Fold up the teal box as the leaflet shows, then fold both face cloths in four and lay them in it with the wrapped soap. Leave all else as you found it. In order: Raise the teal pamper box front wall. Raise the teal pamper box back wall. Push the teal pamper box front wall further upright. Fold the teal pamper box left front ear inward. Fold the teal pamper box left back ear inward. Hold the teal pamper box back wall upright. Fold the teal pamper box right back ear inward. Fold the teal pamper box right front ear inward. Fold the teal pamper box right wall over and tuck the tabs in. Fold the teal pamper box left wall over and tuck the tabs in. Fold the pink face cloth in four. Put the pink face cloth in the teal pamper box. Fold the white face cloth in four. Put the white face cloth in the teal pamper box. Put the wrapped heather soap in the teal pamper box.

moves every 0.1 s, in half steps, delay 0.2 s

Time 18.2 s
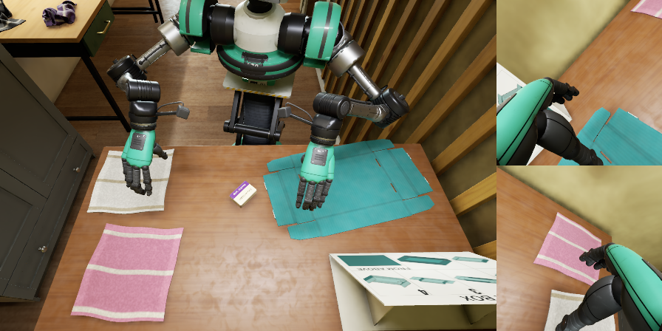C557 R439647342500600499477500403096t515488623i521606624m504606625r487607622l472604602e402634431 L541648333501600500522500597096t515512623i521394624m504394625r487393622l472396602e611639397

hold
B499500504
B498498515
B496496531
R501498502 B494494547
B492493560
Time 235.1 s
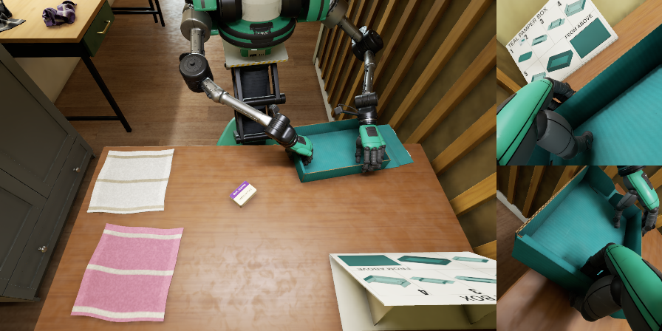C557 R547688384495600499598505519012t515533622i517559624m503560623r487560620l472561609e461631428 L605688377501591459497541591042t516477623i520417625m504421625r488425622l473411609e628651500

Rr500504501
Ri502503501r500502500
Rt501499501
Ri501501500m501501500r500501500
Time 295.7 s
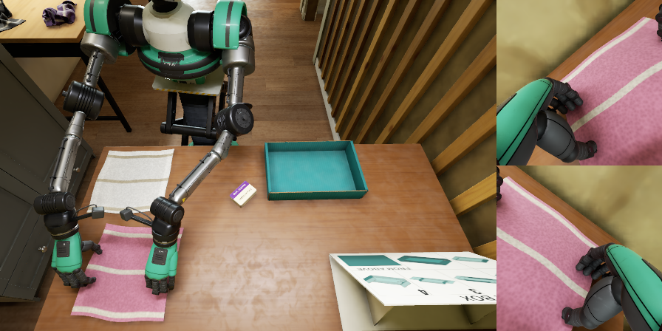C557 R393689290509600499502499400060t514509624i521584625m504584625r487585621l473587609e377634398 L443689287491600500515501599059t515490624i521416625m504416625r488416622l472414610e492642385

Rm500501500 Lm501499501
Rt501501501
hold
Rt502501501m500501501
Lt500501500
Rt501500500i500499501m500500501r500496500l500496500 Lt500495500i500502500m500501500r500505500l500505500
Rt501515499i500491500m500496500r500494500l500494500 Lt501487499i500507500m500503500r500506500l500506500
Rt503532494i500482498m500491499 L500510500t501478497i500511499m500506499
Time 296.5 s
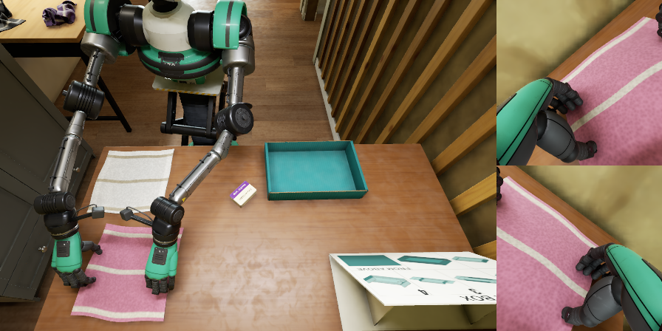C557 R393689290509600499502499400060t515509625i521584625m504584625r487585621l473587609e378633398 L443690287491600500515502599059t515490624i521416625m504416625r488416622l472414610e492642385

Rt504544487i499476496m500487498r500496500l499496500 Lt501480497i500511499m500507499r500504500l500503500
Ri499480495m500485497r500492500l499492500 Lt500488498i500508499m500507500r500506500l500505500
R501508502t501511496i500489498m500487499r500488500l500488500 Lt500498500m500506501r500507500l500507500
Rt499495503i500495500m500492500r500488500l500488500 Lt500503501m500505501r500507500l500507500
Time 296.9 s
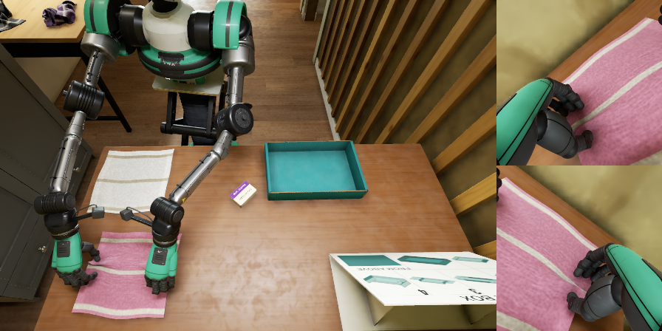C557 R393689290509600499502499400019t517538620i521567624m504577624r487579621l473581609e378634398 L443690286491600500515502599034t516472622i521426625m504421624r488421622l472420610e492642385

Rt498490505i500498501m500496501r500491500l500491500 L501510502t499505502i500501501r500506500
Rt498489505m500497500r500493500l500494500 Ll500503500
R498510501t498490505i500500501m500498501l500496500 Lt499504502m500502501r500503500l500503500
Rt499492503i500502501m500499501r500499500l500499500 Lt500504501i500499500m500501501r500501500l500501500
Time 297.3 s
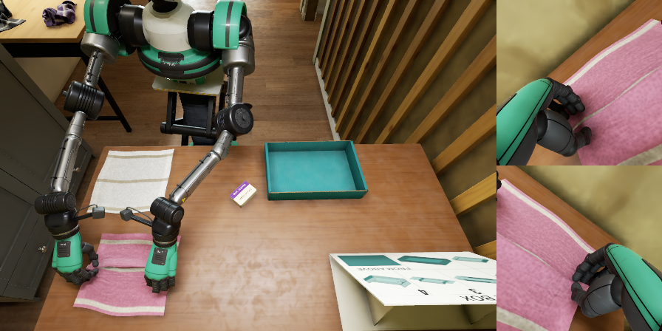C557 R393689290509600498502498400005t518545618i521562624m504567624r487567622l472568609e378634398 L443690286491600499515502599027t516470622i521429624m504426624r488428622l472427610e492642385

Rt499488502i501508501m500505501r500507501l500507500 Lt500507501i500496500m500498501r500497500l500496500
Rt499482502i501514501m500510501r500511500l500513500 Lt500511500i500493500m500495500r500492500l500491500
Rt499482502i500515501m500512501r500511500l500513500 Lt500511500i500493500m500494500r500491500l500490500
Rt499483501i500513500m500511500r500513499l500510500 Lt499510500i500494500m500494501r500492499
